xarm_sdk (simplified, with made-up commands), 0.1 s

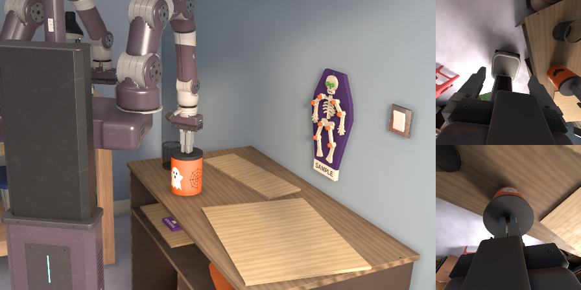R 332 -287 155, 0 0 -100, -35 -94 0, 9. L 414 22 274, 0 0 -100, 0 -100 0, 94. Base. Camera -1471 -548 807, 94 8 -33, 10 -99 3
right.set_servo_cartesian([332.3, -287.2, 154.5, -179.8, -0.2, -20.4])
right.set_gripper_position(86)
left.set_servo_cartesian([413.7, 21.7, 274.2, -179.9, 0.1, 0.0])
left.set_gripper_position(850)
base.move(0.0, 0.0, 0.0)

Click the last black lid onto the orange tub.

right.set_servo_cartesian([332.5, -286.9, 154.5, -179.8, -0.2, -20.4])
right.set_gripper_position(366)
left.set_servo_cartesian([413.7, 21.8, 274.0, -179.9, 0.1, 0.0])
